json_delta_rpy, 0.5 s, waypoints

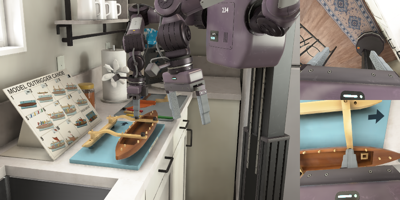R 403 -163 96, 1 0 -100, -55 -83 0, 0. L 423 349 233, -18 12 -98, 19 -97 -16, 110. Base. Camera 802 1086 487, -33 -91 -25, -94 34 0

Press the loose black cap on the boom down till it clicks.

{"right": {"position": {"x": 1.0, "y": -10.4, "z": 18.9}, "rotation": {"roll": 0.1, "pitch": 0.3, "yaw": -0.9}, "grip": 0.17}, "left": {"position": {"x": 4.3, "y": -0.2, "z": -0.8}, "rotation": {"roll": 0.0, "pitch": 0.2, "yaw": -0.3}}, "base": {"forward": -0.1, "left": 0.3, "turn_left": 0.0}}
